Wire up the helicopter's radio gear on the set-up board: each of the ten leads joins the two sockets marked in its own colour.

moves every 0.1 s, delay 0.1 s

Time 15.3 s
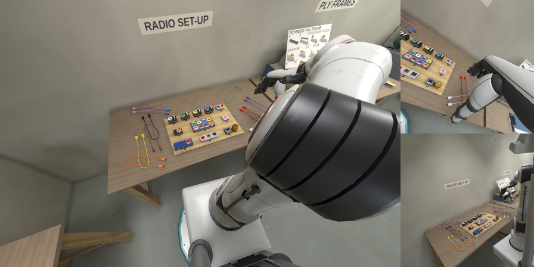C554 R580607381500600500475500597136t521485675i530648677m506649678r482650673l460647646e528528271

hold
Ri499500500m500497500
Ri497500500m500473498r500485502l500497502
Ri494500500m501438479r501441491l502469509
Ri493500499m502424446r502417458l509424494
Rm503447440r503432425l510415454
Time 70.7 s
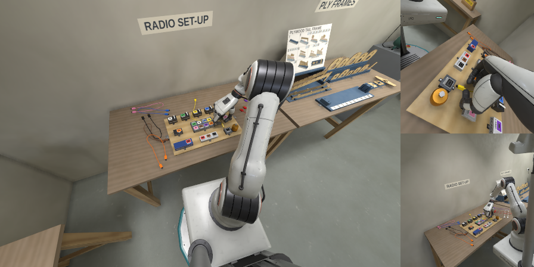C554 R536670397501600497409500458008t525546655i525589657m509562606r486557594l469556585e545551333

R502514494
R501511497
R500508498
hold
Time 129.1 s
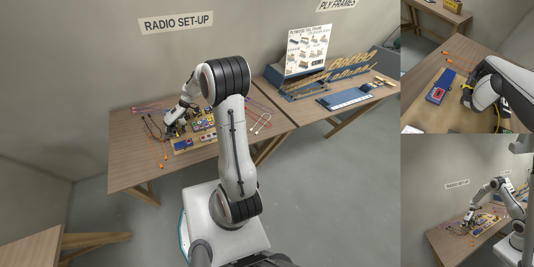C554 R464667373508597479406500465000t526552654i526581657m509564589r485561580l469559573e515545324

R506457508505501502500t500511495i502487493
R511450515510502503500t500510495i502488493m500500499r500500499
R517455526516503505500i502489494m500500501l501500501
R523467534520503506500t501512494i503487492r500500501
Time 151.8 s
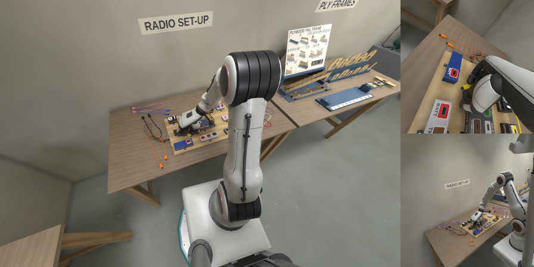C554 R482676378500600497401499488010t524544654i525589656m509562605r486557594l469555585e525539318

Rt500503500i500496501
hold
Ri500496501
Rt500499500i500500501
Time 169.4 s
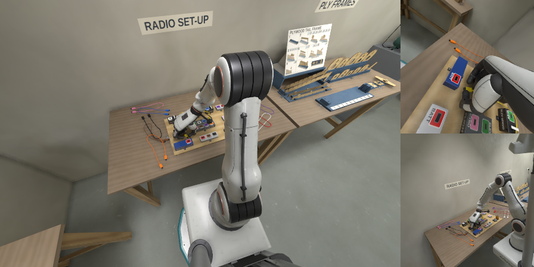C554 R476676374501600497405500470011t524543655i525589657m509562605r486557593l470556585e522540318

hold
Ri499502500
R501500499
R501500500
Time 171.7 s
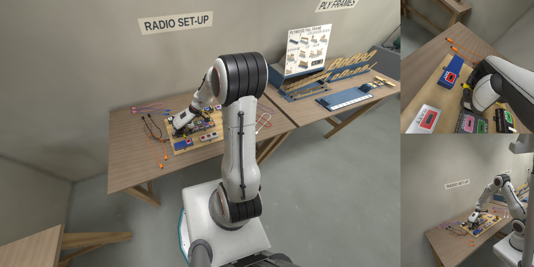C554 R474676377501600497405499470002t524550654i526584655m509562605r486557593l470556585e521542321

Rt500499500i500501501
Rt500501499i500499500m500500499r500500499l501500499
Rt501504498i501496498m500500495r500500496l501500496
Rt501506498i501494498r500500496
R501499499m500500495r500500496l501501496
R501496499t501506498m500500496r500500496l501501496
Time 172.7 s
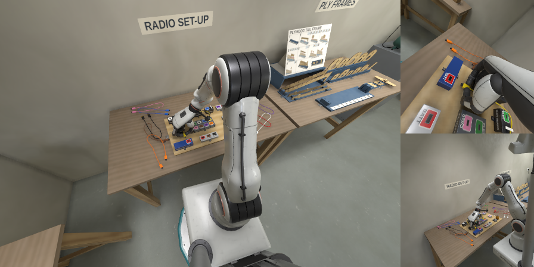C554 R474673377501600497405500470000t525552654i526582656m509562596r486557585l470557577e521540319

R500489500m500500496r499501497l500501497
hold
Rt500508497i501492497m500502498r499502498l500501498
hold
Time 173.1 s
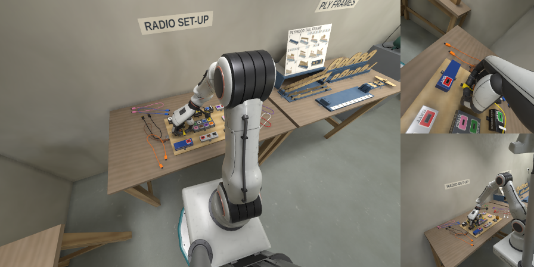C554 R474668377501600497405500470000t525552654i526582656m509562590r486558581l469559573e522539316

R501499499
Rm500500499r500502499
R501496499
R500485499
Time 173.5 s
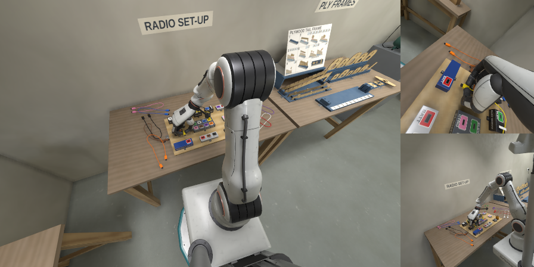C554 R474668377501600497405500470000t524552655i526581657m509564589r486561580l469559572e522539316

R498472499499500499500
R493462499496499498500
R487464498493498497500
R481483498490497497500
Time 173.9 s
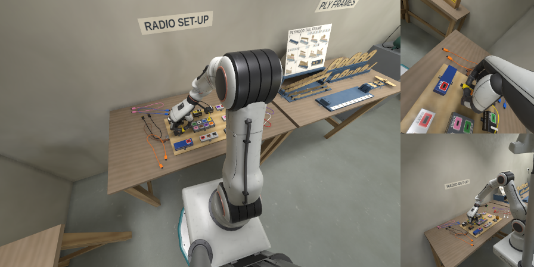C554 R473658376502600494405500469000t524552655i526581657m509564589r486561579l469559572e522537312

R480507497488497497500
R485527498491498497500
R492535498495499499500
R497530498498500500500
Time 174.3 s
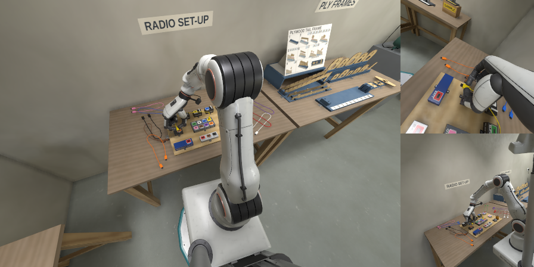C554 R465660375508598480406501465000t524552655i526581657m509564589r486561579l469559572e516544323

R500521499
R501509499
hold
hold
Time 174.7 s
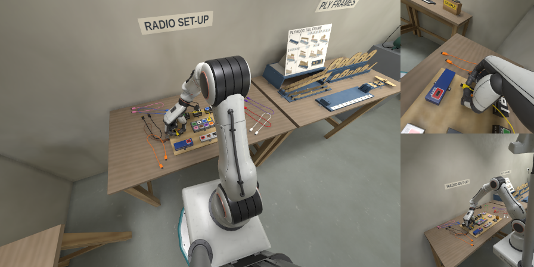C554 R465668374508597478406500465000t524552655i526581657m509564589r486561579l469559572e515546325

hold
R500505499
R500510499t502507497
R501510499t502506497i502493496
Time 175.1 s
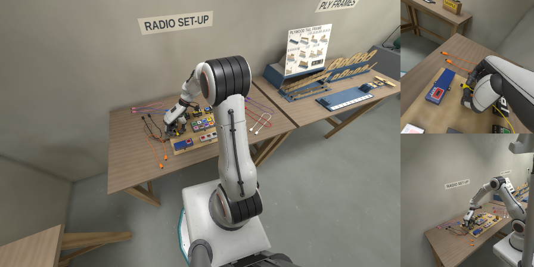C554 R464670374508597479406500465000t524552655i526581657m509564589r486561579l469559572e515547326

R501507499
R501506499t501506498
R500506500i500494497
R500505502
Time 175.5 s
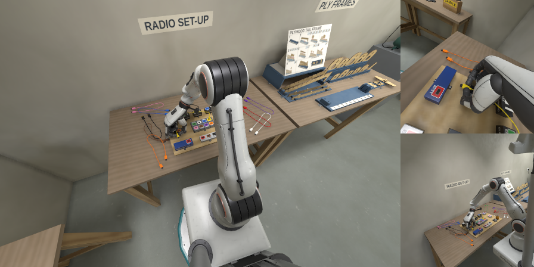C554 R464673374508597479406500465000t525551655i527581656m509564589r486561579l469559572e514548328

R500504502
R500505502
R500505501
R500506501
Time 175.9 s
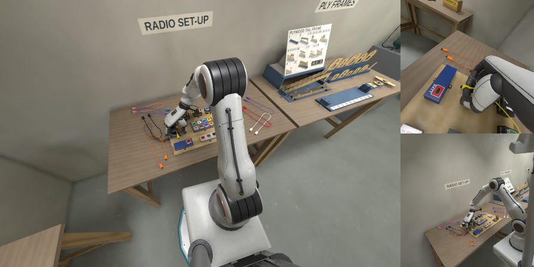C554 R464674375508597479406500465000t526551654i526581655m509564589r486561579l469559572e514548328

R501506500
Ri501496499
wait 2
R501504500t499503499i500497500
R501503500t500499500i500499500
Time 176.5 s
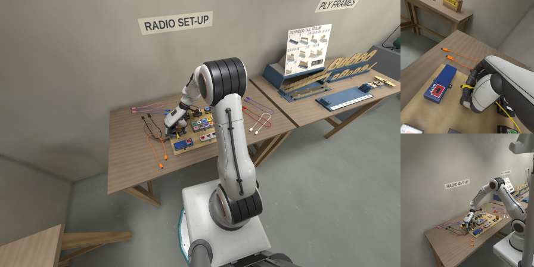C554 R464674375508598479406500465000t527551654i526581655m509564589r486561579l469559572e514548328

R501503500499500500500i499500500
R501504500498500499500
R501504500
R501504500
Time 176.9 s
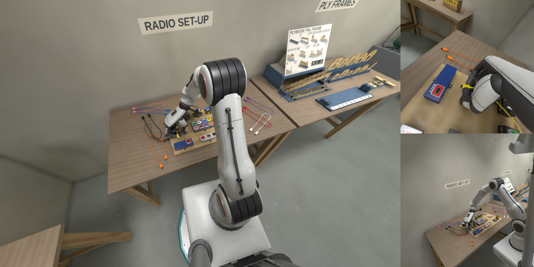C554 R464674375509597478406501465002t528550654i526582655m509564589r486561579l469559572e514548329

Ri500499500
hold
Rt497501501
hold
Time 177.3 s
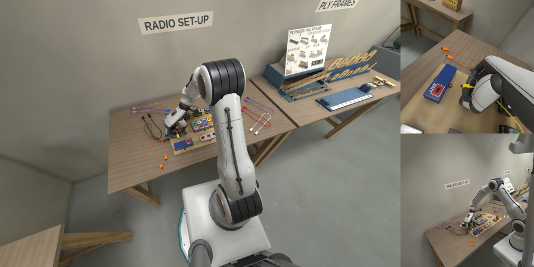C554 R464675375509597478406501466002t528550654i526582655m509564589r486561579l469559572e514549329

Rt496503499i500498500m500498516r500496514l501496512
Rt498512495i502490496m500498513r500497511l501497510
R500502500t500520490i504483491m500500505r500499504l501499504
Rt500523488i504480488m500500496r500500496l501501496
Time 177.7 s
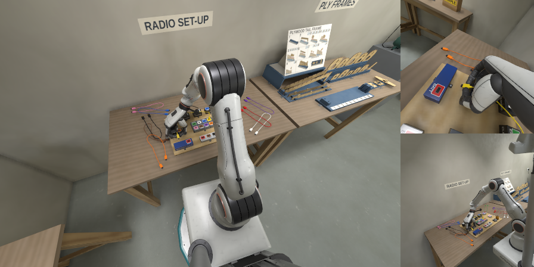C554 R464675375509597478406501466000t527551654i526582655m509561600r486557590l470556581e514549329

R500501500r500500496
R500498499i501481489m500500496r500501496l501501497
R500494499m500500496r500501496l500501497
R501488497m500500496r500501496l500501497
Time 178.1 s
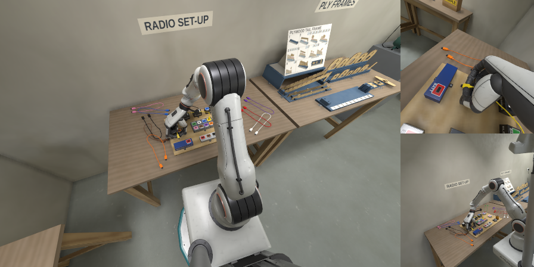C554 R465675374509597478406501466000t527552653i526580655m509562595r486558585l470557576e514548328

R502481496m500501496r499501496l500501497
R502474497
R502468500500500501500t502522489m500502498r499502498l500501498
R505458507504499502500
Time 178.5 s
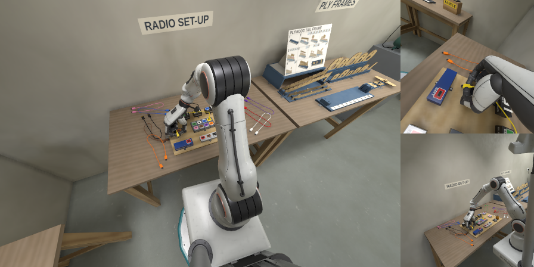C554 R465666373509597478406501465000t526552654i526581655m509563590r486559580l469559573e516544323

R510451513508499504500
R516453523514498507500
R521463532519498509500
R524476538521498509500
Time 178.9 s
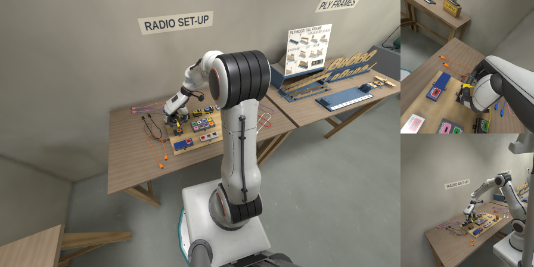C554 R469647383501600495407499463000t526552654i526581655m509564590r485561580l469559572e523537312

R525488539521497509500
R524496539521497509500
R522501536520498509500
R521506534519498508500
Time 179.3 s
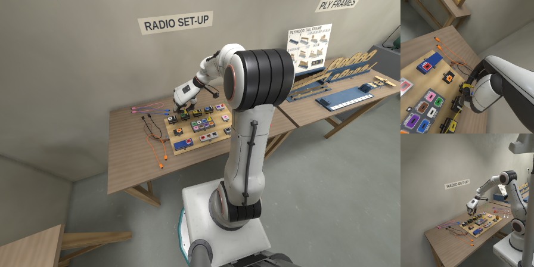C554 R479642401486596526409497459000t526552654i526581655m509564590r485561580l469559572e528536311

R521510532518498507500
R519514530517499507500
R517519528516499507500
R515526523514499506500
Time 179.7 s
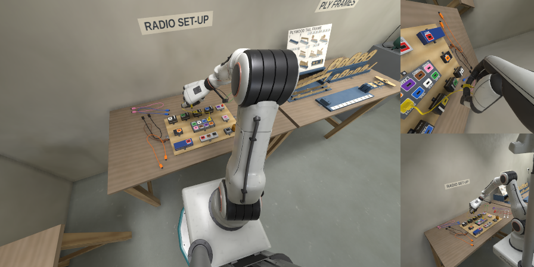C554 R486646417474583549410497456000t526553654i526581655m509564590r485561580l469559572e532539317

R511531516511499504500
R506530509507500502500
R502523504
R501512500
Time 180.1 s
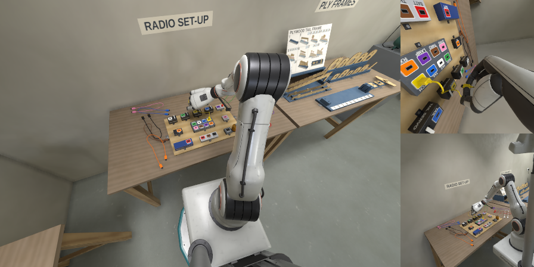C554 R490657424469575559411498455000t526553654i526581655m509564590r485561580l469559572e534543324

hold
R500499499500500500500
hold
R500500499499501501500
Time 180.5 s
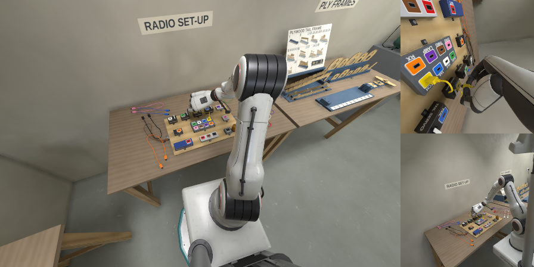C554 R490660425469574559411498455000t526553654i526581655m509564590r485561580l469559572e534544325

R500504500498508505500
R499507501496513508500
R499506500497509506500
R500504500
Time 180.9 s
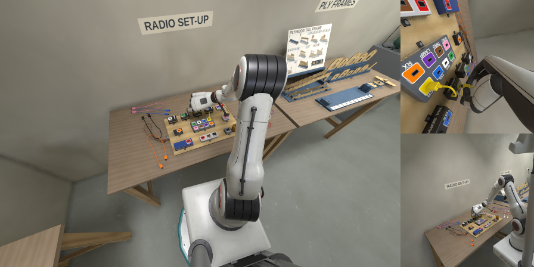C554 R490662425470575560407491465000t526553654i526581655m509564590r485561580l469559572e535545326

R500503499
R500503499
hold
hold
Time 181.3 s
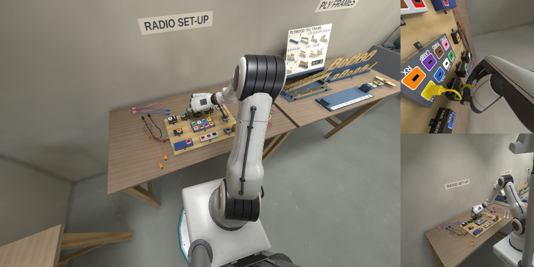C554 R490664426470574560406489468000t525553654i526581655m509564590r485561580l469559572e535545327

hold
R500501499501503499500
R500502498502506498500
R500502498500505498500
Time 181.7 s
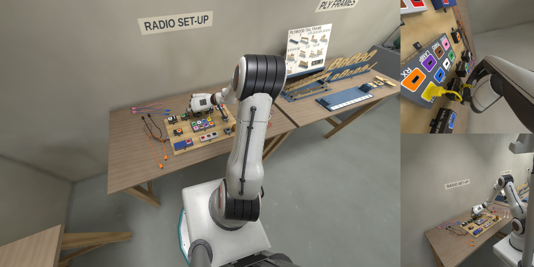C554 R490664426473574561405490470000t525553654i526581655m509564590r485561580l469559572e534545326

R500501499497502499500
R501502500498498502500
R502502499502493504500
R502503498505491503500
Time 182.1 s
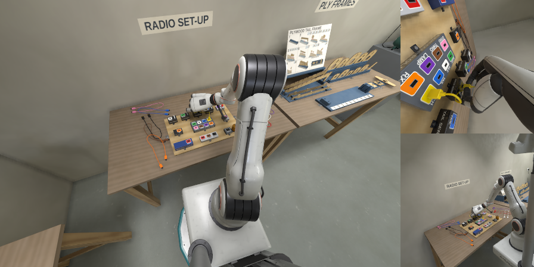C554 R490664426471574560406488469000t525553654i526581655m509564590r485561580l469559572e535545327

R501503498505491499500
R500503498503495495500
R499503499500501494500
R500503499498505498500
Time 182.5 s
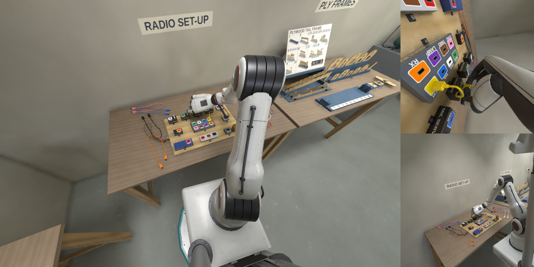C554 R490664426469573562408493462000t524553654i526581655m509564590r485561580l469559572e535546328

R501504500497507502500
R501505500498504503500
R501506499500500501500
R501506498501499500500
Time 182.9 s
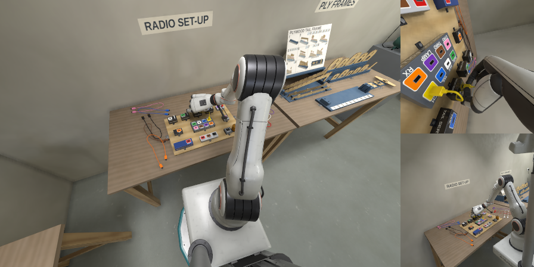C554 R490665426472574561406491468000t524553653i526581655m509564590r485561580l469559572e534545327

hold
hold
hold
Rt502511495i502489495
Rt500501500i500499500
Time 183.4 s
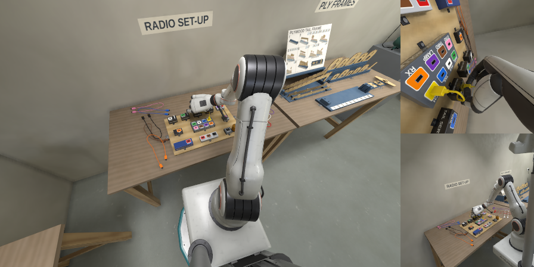C554 R490665426472574562406491468000t524553653i526581655m509564590r485561580l469559572e534545327

Rt500499500i500501500
Rt500498500
Rt501497500i500500499
Ri500500499
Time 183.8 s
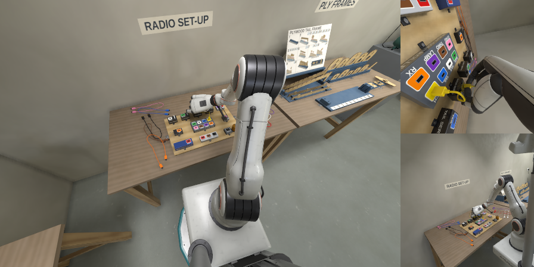C554 R490665426472574562406491468000t522553652i525584656m509564590r485561580l469559572e534545327

R501502500t502496501
Rt502496502
R501500499t502495503
R501497499t502495503r501500500l499500500
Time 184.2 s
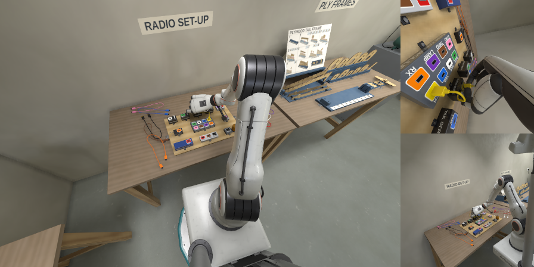C554 R490665426472574562406491468001t523552652i525585655m509564590r485561580l469559572e534545327

R501494499500499500500t502495503
R501491498501498497500
R501489498502498495500t500499500
R500489498502499494500t499502499r499500500l501500500
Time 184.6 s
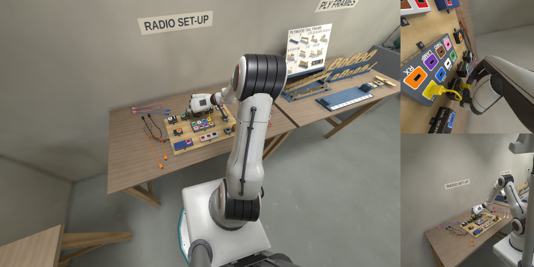C554 R490663425473574562406493467006t525547655i525585655m509564590r486561580l468559572e534544325

R500493498501499495500i500500501m500499504r499499502l502499503
Rt500501500i500501501m500499508r500496505l501499503
R500499499m500500508r500498508l501497508
Rm499500509r500499505l501499504
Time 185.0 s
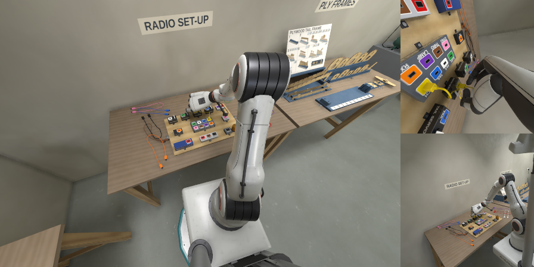C554 R490660425477575563406500465004t524548654i526585656m509563596r486558583l469558575e533542322

Rt500499500m500500503r500500503
Rm500500503r500500503l501498504
Rt500503500i500498500m500499504r500499507l501499506
R500500499t500505500i500496500
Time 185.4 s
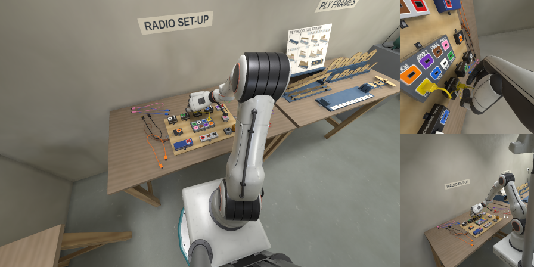C554 R490660425477575563406500465005t524548654i526585656m509563601r486557588l469556579e533542322

R499501500r500500503
Rt500503500i500496500
Rt500503500i500496500
Ri500496500
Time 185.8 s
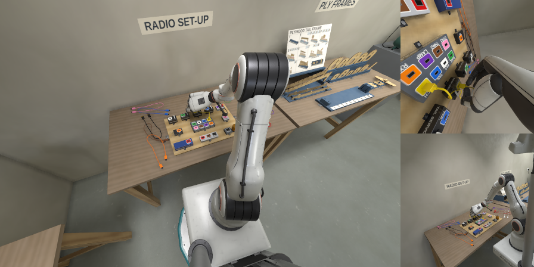C554 R490661425477575562406500465000t524553654i526581656m509561605r486557594l470556584e533542322

Rt500499500i500499500
R501501498t501506496i501494496m500501499r500500498l500500499
R501502498t502513493i503487492m500500496r500500496l500500496
R501504498t503520489i504481488m500500495r500500496l501500496
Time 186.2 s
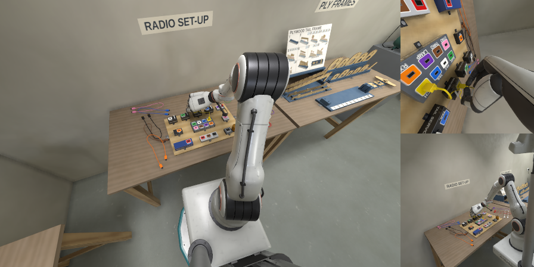C554 R490661425477574563406500465000t524553654i526580656m509562604r486557593l470556584e533542322

R501506499t503522488i504479487m500500495r500500496l501501496
R501509499t504522488m500500495r500500496l501501496
R501510498m500500496r500500496
Rm500500496r500501496l500501497
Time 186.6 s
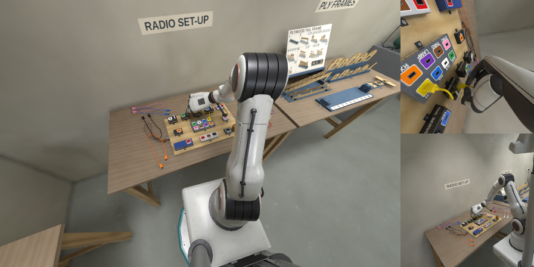C554 R490662426477574563406500465000t521556653i527580656m509562597r486557587l470557578e533543323

R502507497i503479487m500500496r500501496l500501497
R502504497m500500496r499501496l500501497
R502500497m500501496r499501496l500501497
R502499498
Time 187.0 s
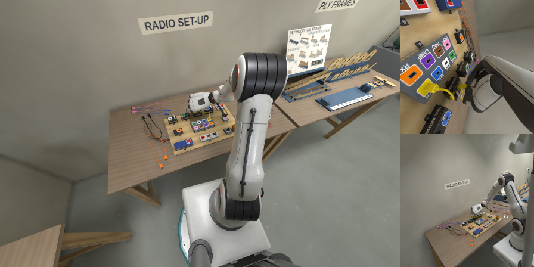C554 R490662425476575562406499465000t520557652i526579656m509562592r486558583l470558575e533543323

Rt507519490m500502498r500502498l500501498
hold
hold
R501499498t506515492i503482490m500500499r499502499
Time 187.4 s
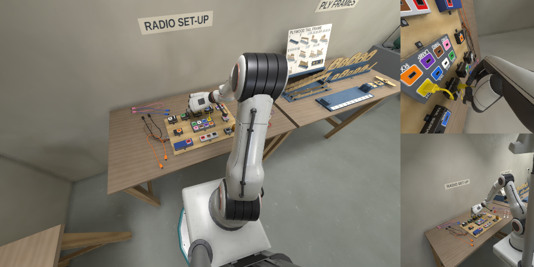C554 R490662425476575562406499465000t520557652i526579656m509564589r486559580l469559572e533542323

R501499499t506511495i503485493
Rt504508497i500489495
Rt503506497i498490495
R502499499t504505498i500492496
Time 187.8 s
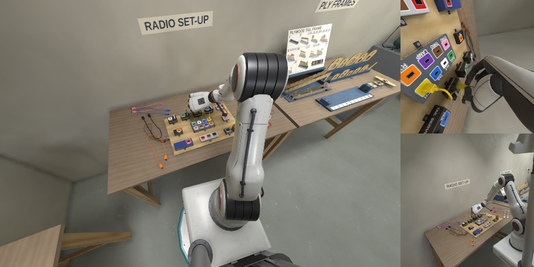C554 R489661425476575562406499465000t522556653i528579657m509564588r485561579l469559572e533542323

R501498499t504504498i501493497
hold
Rt502503499i500496498m500500501
Ri500497499
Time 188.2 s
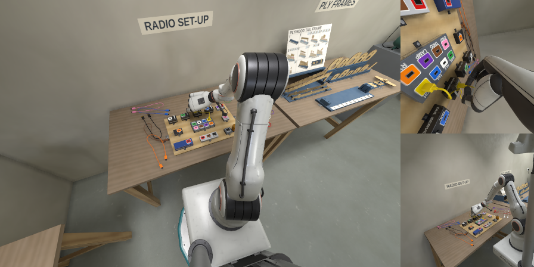C554 R489661425477575562406500465000t523556654i527576656m509564588r485561579l469559572e533542322

hold
R501500498l500500501
Rt501500499i500501499m500500503r500499502l501499502
R501499499t501494500i499507500m500499506r500497509l502497508
R501499498t501490501i499510501m500496511r500499509l501498508
R502498496t501490501i499509501m500499512r500499506l500499505
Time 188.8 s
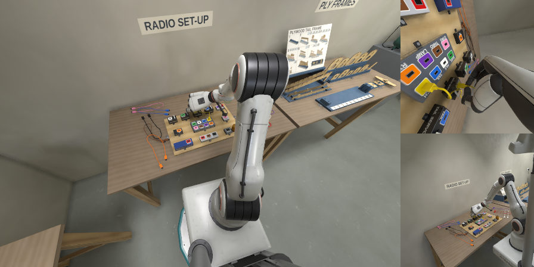C554 R490661425477575562406500465000t524551654i526583656m509562596r485559587l470557579e533542322

R503495492t500495501r500500503l500500502
R504492488m499502505r500500503l500500502
R506486483r500500503l501500502
R507481481m500500501r500500503l501500502
